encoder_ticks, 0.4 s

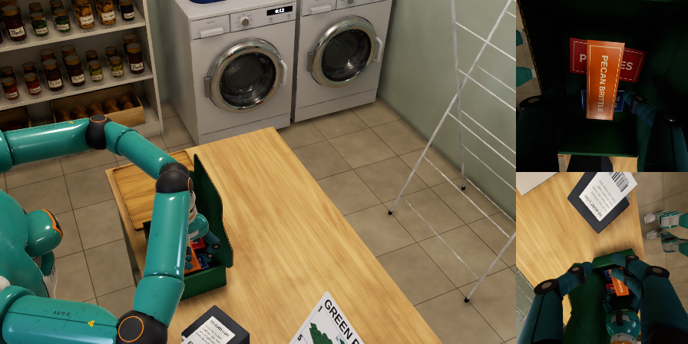R joints 88 63 -52 107 92 -103 -101, 462 -194 1075, 14 -1 -99, -95 28 -13, 25, tips 0 -22 145, 12 21 146, -12 20 146. L joints 88 29 -67 83 83 -93 -110, 477 3 925, -1 0 -100, 100 0 -1, 62, tips 0 39 145, 12 -39 147, -12 -39 147. Torso joints 478. Base. Camera 249 -999 2044, 31 69 -65, 91 -41 0
3050,2764,1455,3265,3097,881,902,25,0,-22,145,12,21,146,-12,20,146,3048,2377,1287,2990,2987,991,798,62,0,39,145,12,-39,147,-12,-39,147,478,0,0,2048

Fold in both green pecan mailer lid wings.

3050,2764,1455,3265,3097,881,902,26,0,-22,145,12,21,146,-12,21,146,3093,2469,1347,3109,3032,922,868,55,0,36,145,12,-36,147,-12,-35,147,478,0,0,2048
